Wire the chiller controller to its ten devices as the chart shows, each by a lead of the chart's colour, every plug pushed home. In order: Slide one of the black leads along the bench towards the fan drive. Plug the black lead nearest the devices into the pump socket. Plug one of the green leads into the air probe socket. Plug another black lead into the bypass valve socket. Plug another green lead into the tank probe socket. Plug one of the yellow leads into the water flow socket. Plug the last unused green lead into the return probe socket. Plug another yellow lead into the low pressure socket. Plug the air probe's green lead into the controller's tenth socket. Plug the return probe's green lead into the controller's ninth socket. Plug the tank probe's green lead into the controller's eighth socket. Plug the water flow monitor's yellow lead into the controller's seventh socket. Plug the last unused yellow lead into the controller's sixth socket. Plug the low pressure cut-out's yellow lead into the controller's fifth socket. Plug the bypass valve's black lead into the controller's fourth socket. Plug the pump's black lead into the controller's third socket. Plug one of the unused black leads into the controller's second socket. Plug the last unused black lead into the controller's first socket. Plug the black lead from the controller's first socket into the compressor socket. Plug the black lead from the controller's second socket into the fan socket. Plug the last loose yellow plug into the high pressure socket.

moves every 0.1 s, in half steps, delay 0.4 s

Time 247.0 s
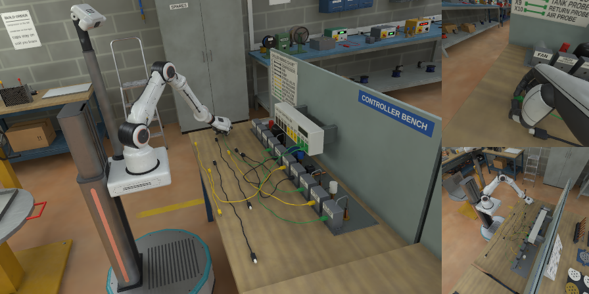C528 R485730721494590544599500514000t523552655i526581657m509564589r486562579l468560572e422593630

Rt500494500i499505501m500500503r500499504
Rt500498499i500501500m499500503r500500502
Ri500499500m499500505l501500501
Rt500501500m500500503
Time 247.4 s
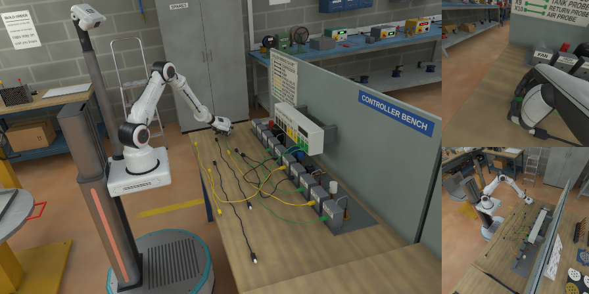C528 R485730721494590543599500514009t525545655i525589656m509562601r486557592l470555583e422593630

Rm500500502
hold
hold
R499492498t500503500i500497500
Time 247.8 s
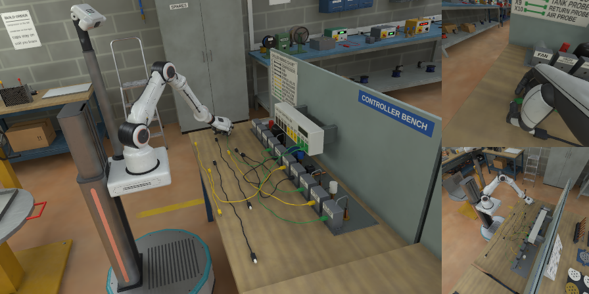C528 R485730721494590543599500514011t525543654i525590657m509562605r486557594l470555585e422593630

R499482496t500504500i501495500
R499466487t500504500
R502454472t500503500i500496500
R507462441t500500499i500498499
R511482416t501505498i501493497m500500497r500500497l500500498
R513494412500500500500t500498500i500499500m500501500r500499500l500501500
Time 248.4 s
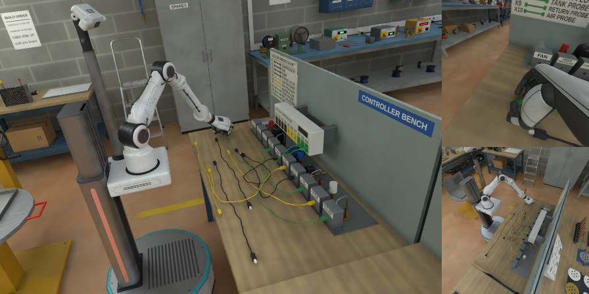C528 R485728720494590543599500514006t525546654i525587657m509561605r486557594l470555585e421590628

R511494424t500503499i500496499m500500498r500500498l500500499
R507496444t499499501i499503501m500500502r500500502l500500501
R504498465
R501500483
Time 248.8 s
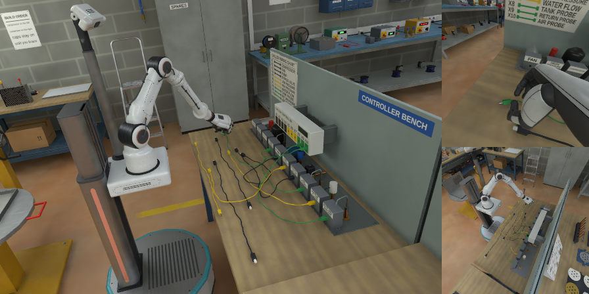C528 R487721707495590544599499513000t525550653i526582655m509561604r486557592l470555584e421583619

Ri500501501
R500498497
hold
hold
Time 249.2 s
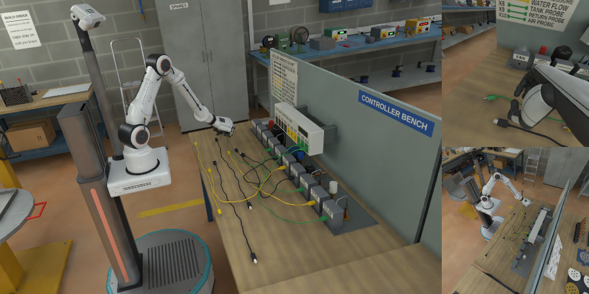C528 R489721697495590544599499513001t525550654i526583656m509561605r486557594l470556584e421581615

hold
R498498501500496500500t500499501i500501500
R498500507500492500500
R499502517500486500500t500499500
R498502525500480500500
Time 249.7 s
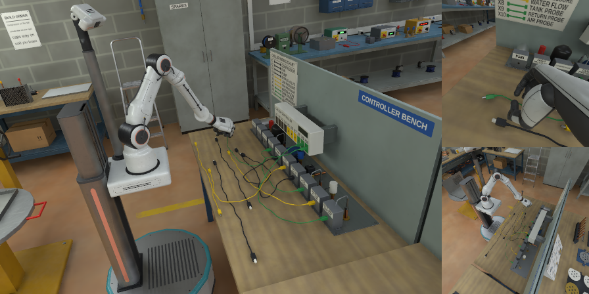C528 R489721697495590543599499513003t524549654i526584657m509561606r486557594l469556584e421580615

R497502530500478500500
R496502532503476500500
R496504532503476500500
R497502530501476502500
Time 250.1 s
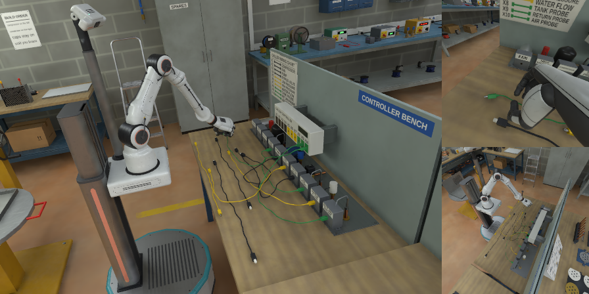C528 R488722700491590542598499521004t524548655i526585657m509561606r486557594l469556584e423582616

R497502530501476502500
R496502532502474499500
R496504532502474499500
R496506532501476502500
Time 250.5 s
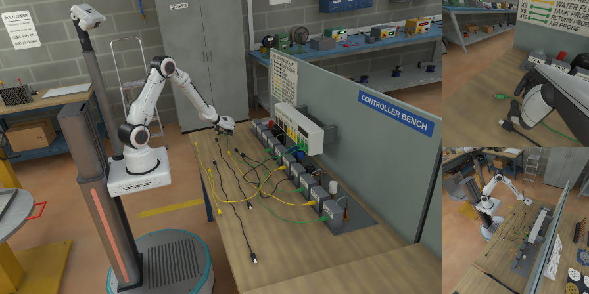C528 R488723707484590540592499538004t524548654i526585657m509561606r486557594l469556584e427586618

R497512527501480502500
R497516518501486502500
R498520510503492500500
R498522504502496499500
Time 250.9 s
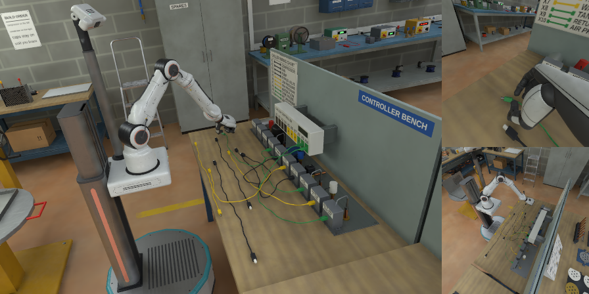C528 R487724714477590536583499555004t524548654i526585657m509561606r486557594l469556584e431590620

R500520500
R499516498
hold
hold
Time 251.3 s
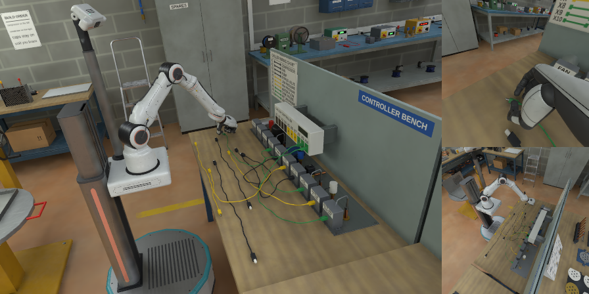C528 R486729718473590534578500563004t524548654i526585657m509561606r486557594l469556584e434595623

hold
hold
hold
R499502498
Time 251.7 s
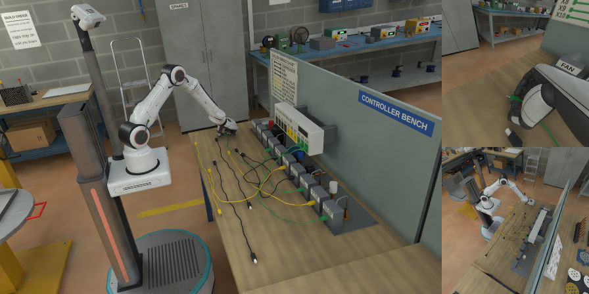C528 R486732718473590534578499563004t524548654i526585657m509561606r486557594l469556584e434597624

R499504498
R497504497
R497502497t500504500i500496500
Rt500505500i500495500
R499504498i500495500
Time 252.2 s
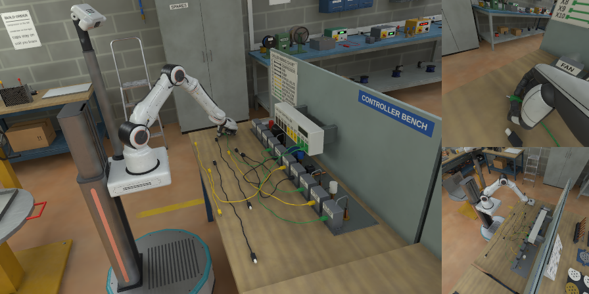C528 R486732718473590534578499563004t524548654i526585657m509561606r486557594l469556584e435597624

Rt500504498i500496497m500500499r500500499l501500499
Rt501511494i502490493m500500496r500500496l501501496
Rt502518490i504483489m500499495
R499500498t502519491i503484491m500500495r500500496l501501496
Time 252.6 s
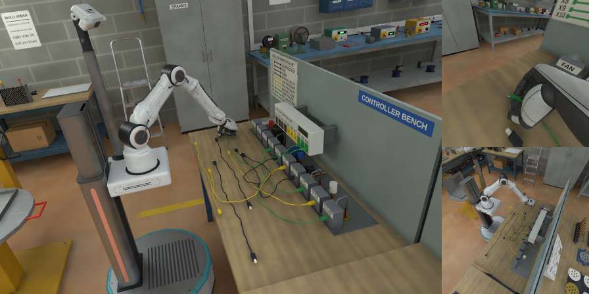C528 R486733718473590534578499563000t525550655i526583657m509561605r486557594l469556584e435597624

Rm500500495r500500496l501501497
Ri502484492m500500495r500500496l501501497
Rm500500496r500501496l500501497
Rm500500496r500501496l500500497
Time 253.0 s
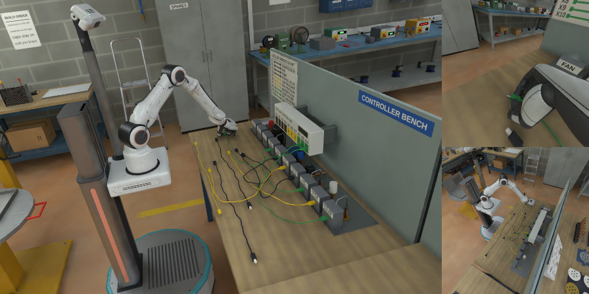C528 R486733718473590534578499563000t525551653i528581655m509561601r486557590l470557581e435597624

Rm500500496r500501496l500500497
Rm500501496r499501496l500501497
R499496498
R499488498m500502498r499502498l500501498
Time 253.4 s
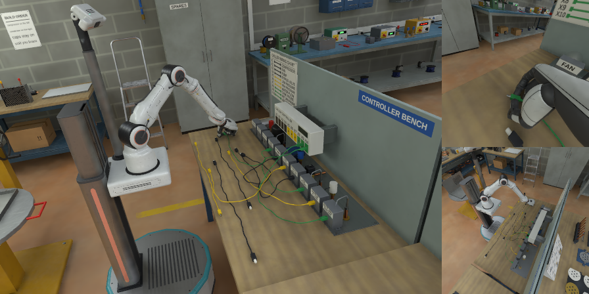C528 R486733718473590534578499563000t525551654i528581655m509561595r486557586l470558577e435597624

R500476497t502516492i500486493m500502498r500502498l500501498
R500462494501502502500t502512494i499490495m500501497r500502498l500501498
R501450489504504502500t502508497i499494498m500501497r500502498
R504440480508506501500t502508496m500501499
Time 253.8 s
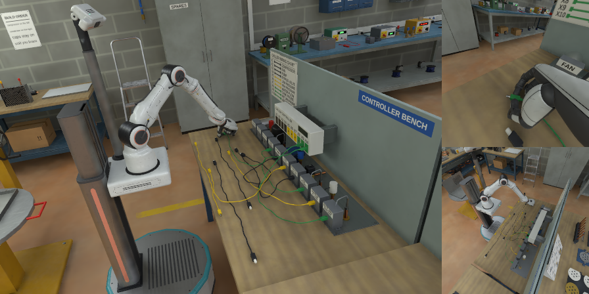C528 R486733718473590534578499563000t525552654i529581655m509562591r486558581l469559574e434597624

R508432472513510502500
R511420464517514501500t502511495i502491496m500500501
R510410457521518500500t502513493i502489494l500500501
R512406450523520499500t502515492i502487493
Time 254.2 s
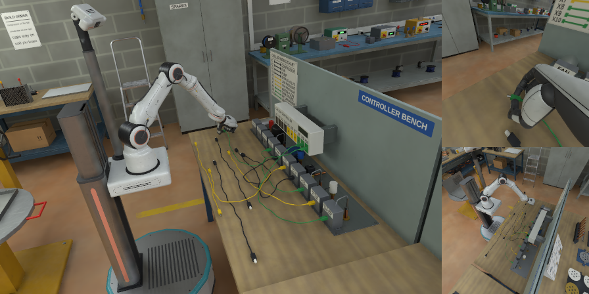C528 R487724717474589537579498561000t525551654i526581656m509564587r486561579l469560572e432590619

R514412446521522497500t503517491i502486492
R518424436520524496500t503519490i503484491
R522438425517528495500
R527454413514532495500t503520489i503482491
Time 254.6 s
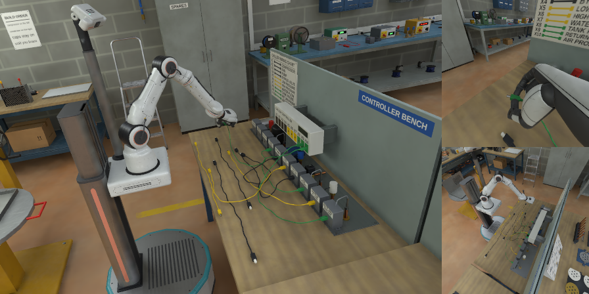C528 R490706709479583552586490550000t525552654i527581656m509564588r486561579l468560572e425579608

R529470408512532495500t503520490
R532484406508532493500
R534490402505534493500
R532492400502536493500
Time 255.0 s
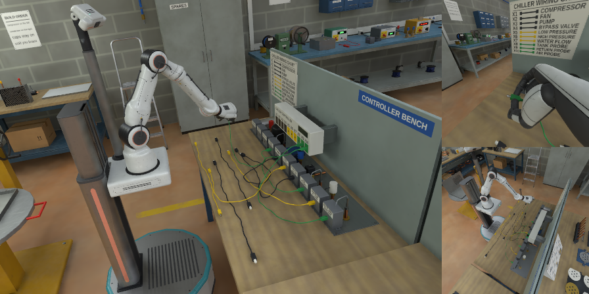C528 R495689695495575566594481530000t525552654i527581656m509564588r486561579l468560572e417570597

R534492402499536493500
R533492404496536490500
R533494407495536491500
R533494407494536490500
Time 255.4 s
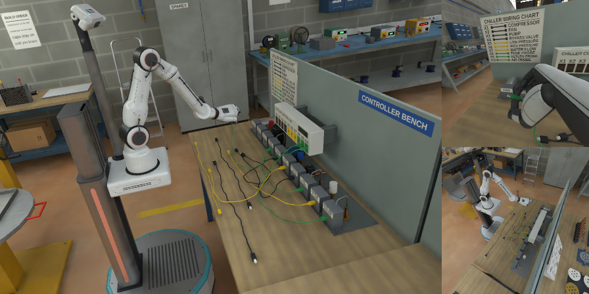C528 R504685674515571569597475505000t525552654i526581656m509564588r486561579l468560572e412567591

R532492409492536491500
R533492413491536492500
R534492414489536491500
R534494414488536492500
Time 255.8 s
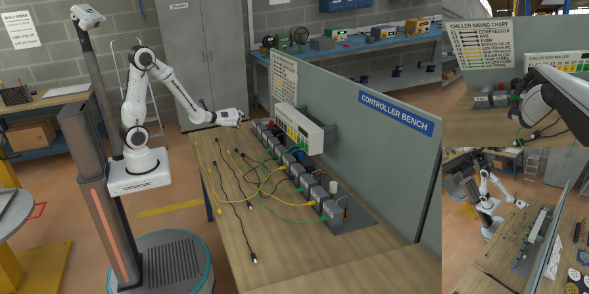C528 R512684653537571560593469480000t525552654i526581656m509564588r486561579l468560572e409565587

R533494416488536495500
R532492419489538496500
R534492420489538496500
R534492423487536498500
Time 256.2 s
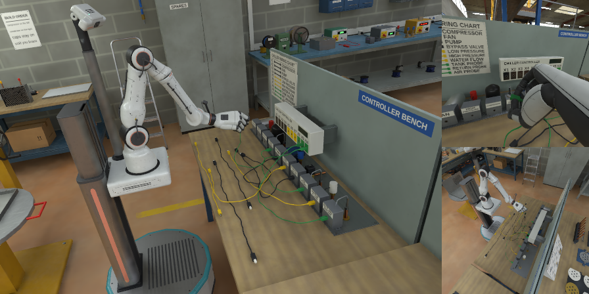C528 R520682633555571544583461459000t525552654i526581656m509564588r486561579l468560572e409565586

R533492426489536499500
R533492426490538501500
R535492427491538502500
R533492429493538504500
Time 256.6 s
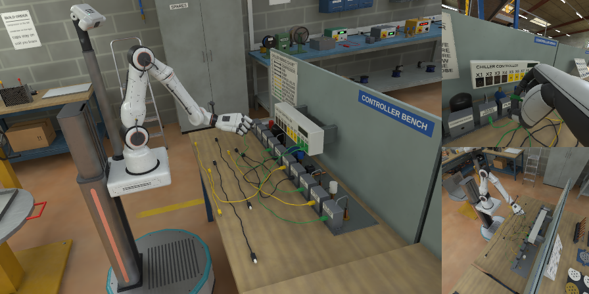C528 R527681614565573522569456442000t525552654i526581656m509564588r486561579l468560572e411566587

R534492430494538505500
R538494435495538504500
R542498439497538505500
R549502447500538506500
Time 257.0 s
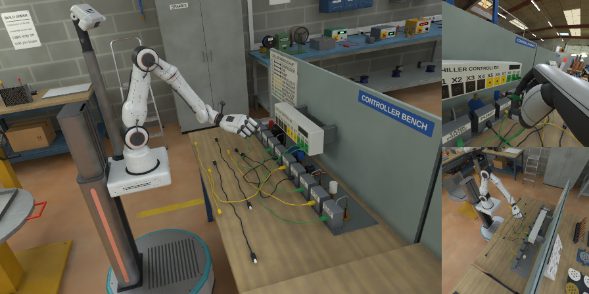C528 R534679599567574503555454430000t525552654i526581656m509564588r486561579l468560572e414567588

R557506453502536506500
R566514461507536508500
R569518469508534506500
R562518477508528506500
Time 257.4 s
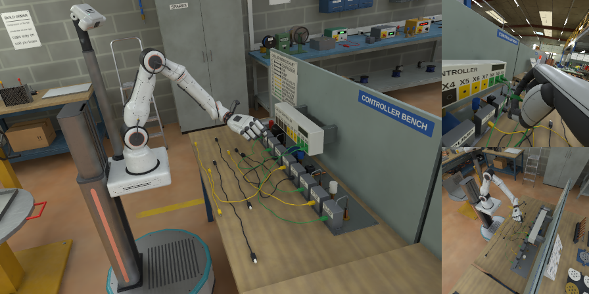C528 R542679582561577482533454417000t525552654i526581656m509564588r486561579l468560572e425572590

R551516485508520503500
R535508488507514502500t503521488i503483491
R520504493503508500500
R507500496502502499500
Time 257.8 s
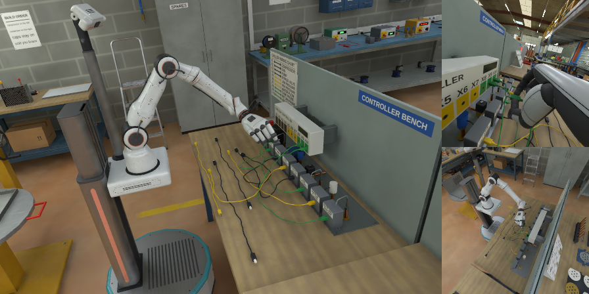C528 R556682573550582472513461409000t525552654i526581656m509564588r486561579l468560572e440582592

Rt503520489i503483492
Rt503516491i503487494l501500499
Rt502512494i501492497m500500499r499501498
R500498500500498500500t502510495i501494498r499501499
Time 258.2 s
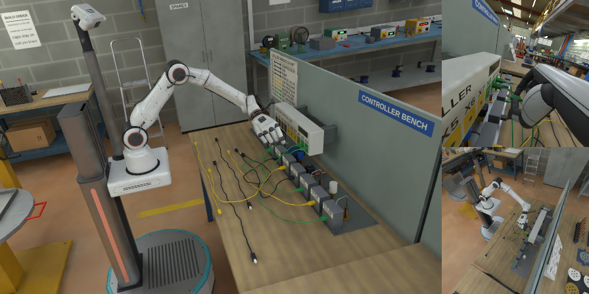C528 R562685571545584470505465407000t525552654i526581656m509564588r486561579l468560572e445587593

R504498502500496500500
R513498502500492500500i501493497m500500501r500500501l501500501
R522498504500486503500
R528496505500482503500
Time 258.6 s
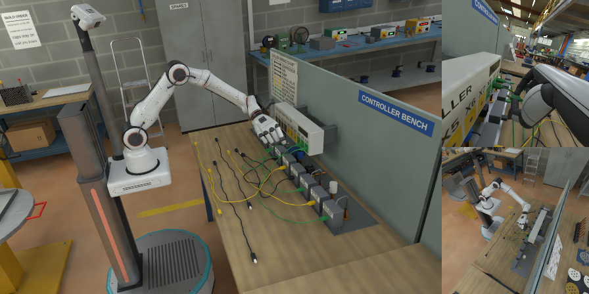C528 R562685571546584471505465407000t525552654i526581656m509564588r486562578l468560571e445587592

R529496506498484501500t502512494i502490496
R528496508500488500500t502514492i502488494
R525496507502492499500t502517491i502486493
R522496504502494499500t503519490i503485492
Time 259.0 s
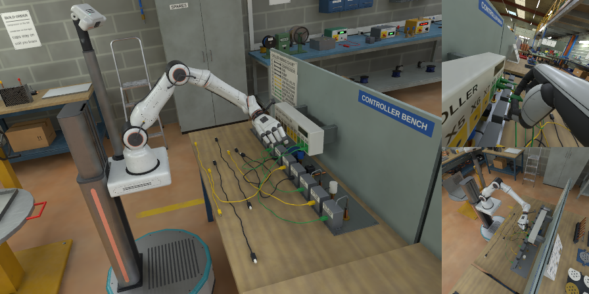C528 R567685572547585474513464407000t525552654i526582657m509564588r486561579l469560572e445587592

R515498502t503519489i503484492
R511498501t502515492i502488495r500500499
R507498502t502511494i502492497m500500499r500501498l500500499
R506498500t502510495i501493498r500500499
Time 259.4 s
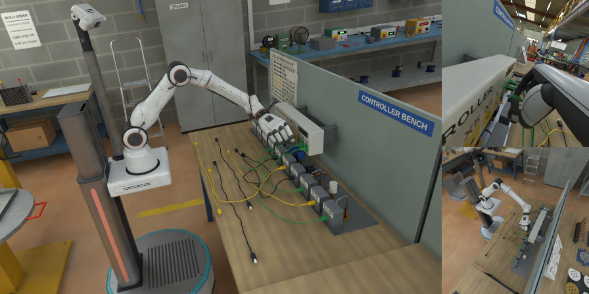C528 R573684574548585478521464409000t525552654i526581656m509564588r486561579l469560572e447589591

R503498500
R504498502500502500500t501511494i501491496m500500501r500500501l501499501
R504498502500504500500t502513493i502489495
R504498502t503515492i503487494
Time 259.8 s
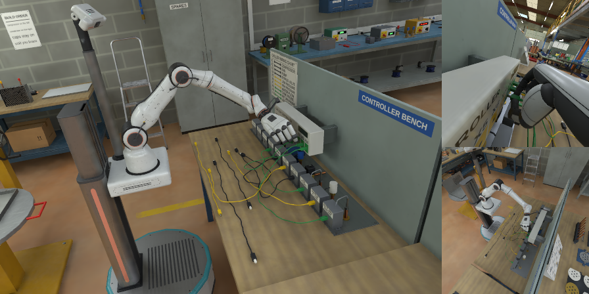C528 R576685575548585478521465409000t525552654i526582657m509564588r486562578l468560571e448590591

Rt503517491i503485493
Rt503519489i503483491
Rt504520489i503482491
hold
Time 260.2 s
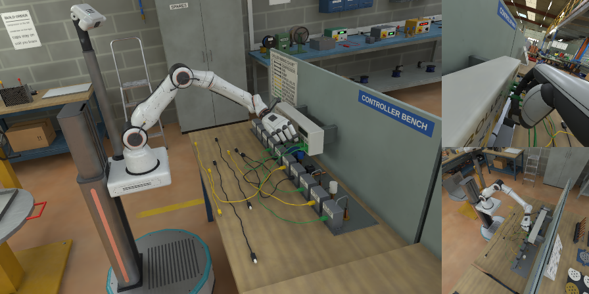C528 R576684575548585477520465409000t524552654i526581657m509564589r486562579l468559572e449591592

R500498500500502500500
R504498505500504500500i499482490
R507498508500506500500
R511498509500508500500
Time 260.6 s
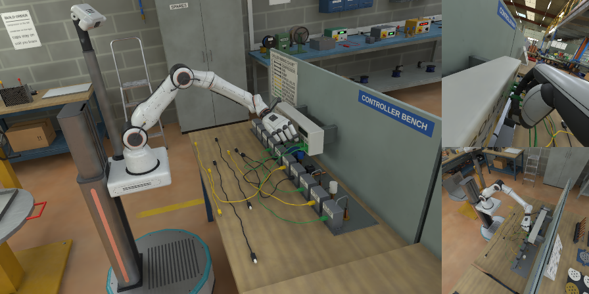C528 R576684575548585477520465409000t525553654i529581657m509564589r486562579l468559572e449591592

R512498511500508500500
R515498511
R518498511t505517491i495482489
R520498511
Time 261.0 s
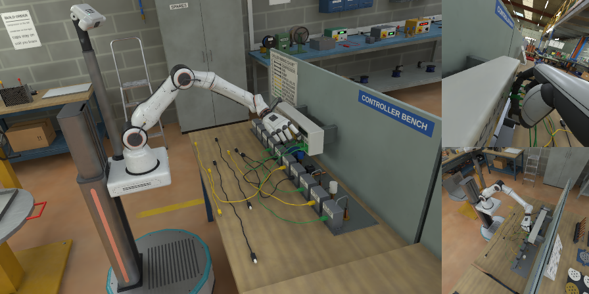C528 R577685574547585476515465408000t524553653i535581657m509564589r486562579l468559572e451594593

R521500508498500501500
hold
hold
R507500508
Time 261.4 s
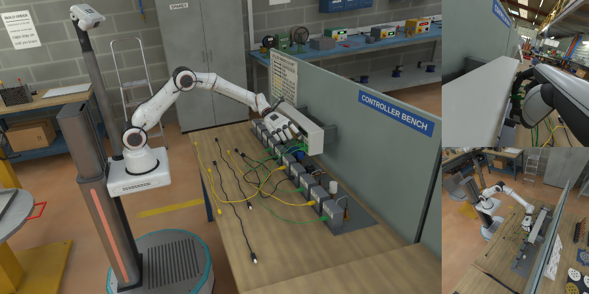C528 R578684575547585474512465407000t520554653i529582657m509564589r486562579l468559572e452596594

R505500509
R505500509
R505500512
R508500512
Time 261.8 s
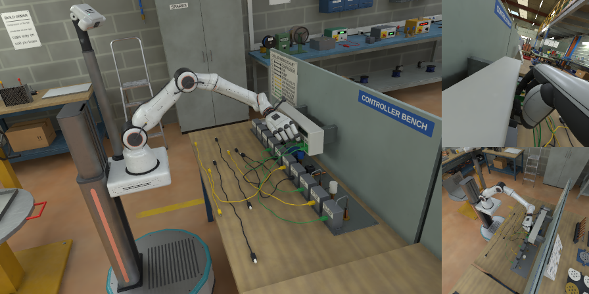C528 R579685575546585474512465407000t520554652i526582657m509564589r486562579l468559572e453597594

R511500512
R511500509
hold
R509500511
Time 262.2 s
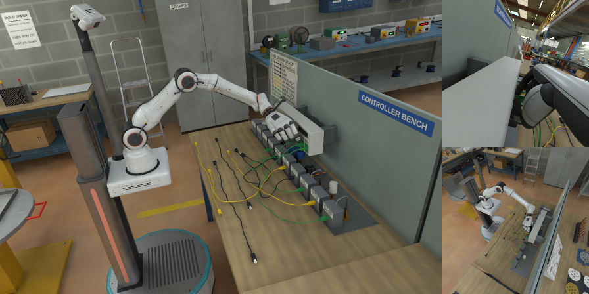C528 R579685576546585474512465407000t520554652i526582657m509564589r486562579l468559572e453597594

hold
R508500509
R504498505
R500496500t505513494i503484492
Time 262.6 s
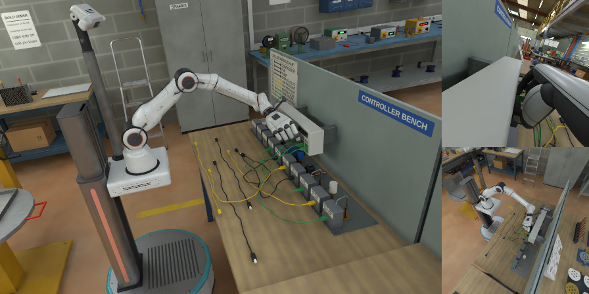C528 R579685576546585474512465407000t520554652i526582657m509564589r486562579l468559572e453597594

R500496500t502505498i501494498
Rt499500500i500501500
R500498503t500499500
Rt500498500i500502500
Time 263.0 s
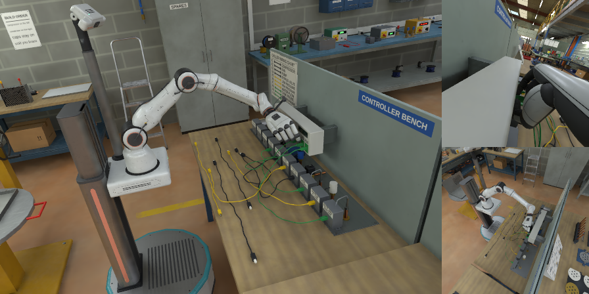C528 R579685576546585474512465407000t521554653i526582657m509564589r486562579l468559572e453597594

Rt501498499i500502499
Rt500498499
hold
hold
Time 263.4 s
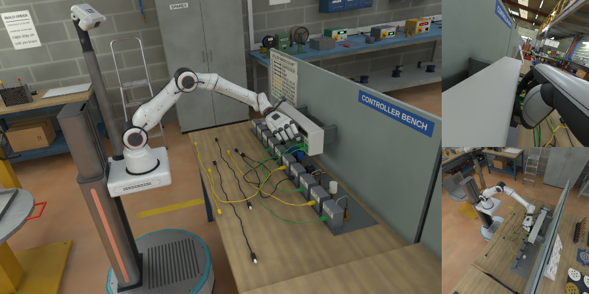C528 R580685576546585474512465407001t520552653i525584657m509564589r486562579l468559572e453597594

R495498497500498497500
R493498495500496494500t502499501m500498506r500498505l501498504
R489498494502492487500t503498502m500497510
R486498493504490483500t503498502m500497511r500497510l501497508
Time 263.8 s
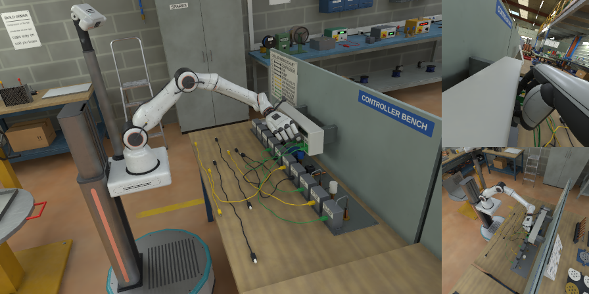C528 R580685576546585474512465407004t520550652i525586656m509564589r486562579l468559572e453597594

R482500492504486478500t502499501m500500509r500499506l500499505
R479500492506484473500m500501506r500500505l501499504
R475502490505482472500m500500503r500500503l501500502
R477500489505484472500m500500503r500500503l501500502
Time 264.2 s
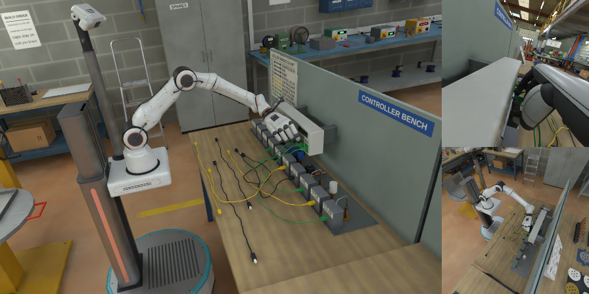C528 R579684575553582476514464408004t522548654i525586656m509562596r486559584l469557576e450592593

R481502490506486476500t501500500l500500503
R485502495505488482500r500499502
R489500496504492486500
R492498497502494490500r500499501l501500501
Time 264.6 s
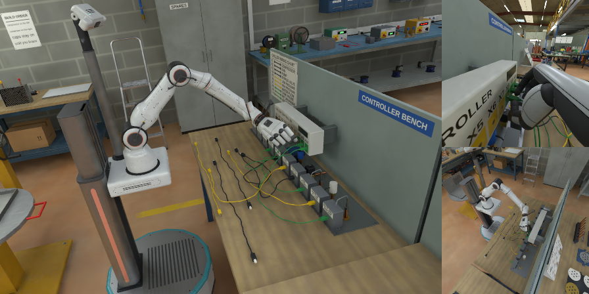C528 R575684574570571486518464409005t524548654i525586656m509561604r486558591l470556581e445586589

R495500497
hold
hold
Rt500502500i500497500
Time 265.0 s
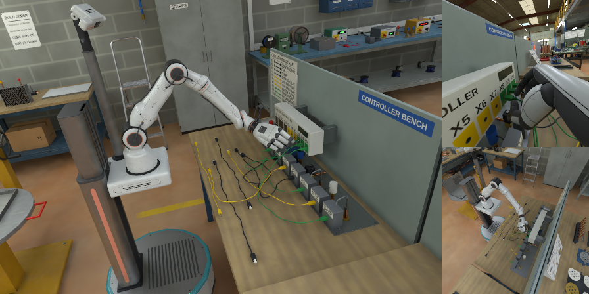C528 R573684574579561494521464409005t524548654i525586656m509561605r486558593l469556584e444585588

R499498498t500504500i500495500
hold
Rt500503500i501495500
Rt500503500i501495500
Rt500498500i501495500
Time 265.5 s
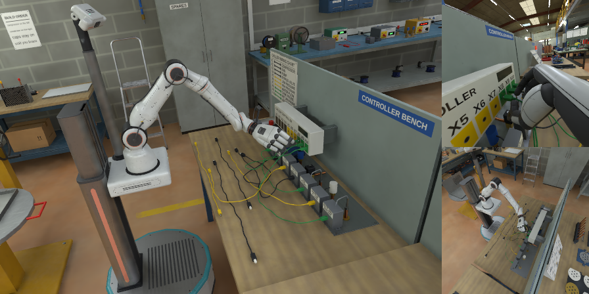C528 R573684574580560495522464409003t524549654i525585657m509561605r486557593l470556584e444585587

Ri500495500
Rt500503499i500496498m500500499
Rt502512495i502491494m500500496r500500497l500500497
Rt503521491i504483489m500499495r500500496l501500496
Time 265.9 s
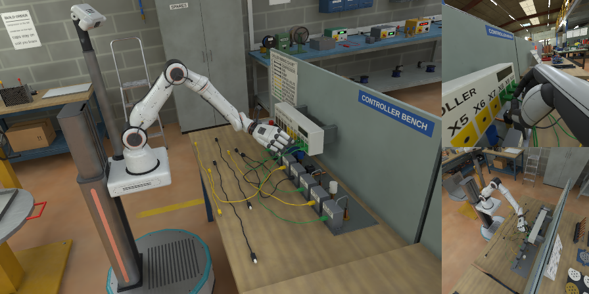C528 R573684574580560495521464409000t524552654i526580657m509561605r486557593l470556584e444585587

Rt503522489i504481487m500500495r500500496
R503496500t503522489m500500495r500500496l501501496
R507496502t503522489i504480487m500500495r500500496
R511494504m500500496r500500496l501501497
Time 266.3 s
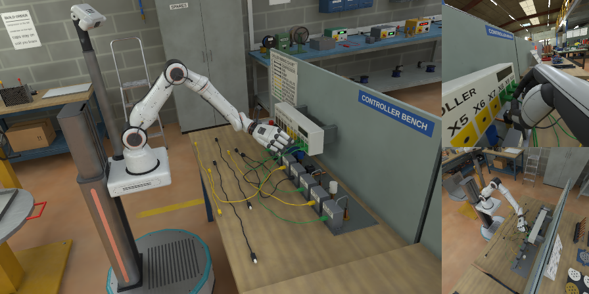C528 R573684574580560495522464409000t524551654i526578657m509562603r486557592l470556583e444585587

R515494505m500500496r499501496l500501497
R517494507m500500496r499501496l500501497
R519494507m500500496r499501496l500501497
R518496505
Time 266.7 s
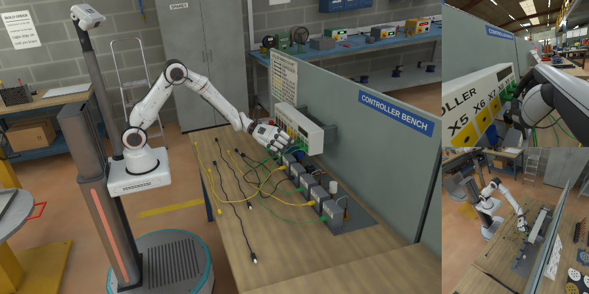C528 R573684574579561495521464409000t524552655i527578657m509561596r486557587l470557578e444585588

R521496506m500502498r500502498l500501498
hold
hold
R510498502m500501499r499502498l500501499
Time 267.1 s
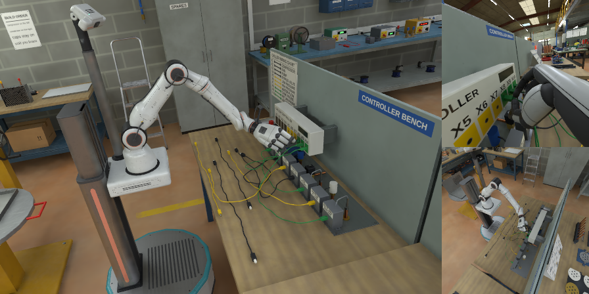C528 R575684574579561495521464409000t523552654i527579658m509561591r486558582l469558574e445586588

R500496500t504517493i502483491r500501499
R500496500t501506498i500494497l501500500
R500498500t500499500i501500500m500499501r500499501l500499501
Rt501498499i501501499r500499501
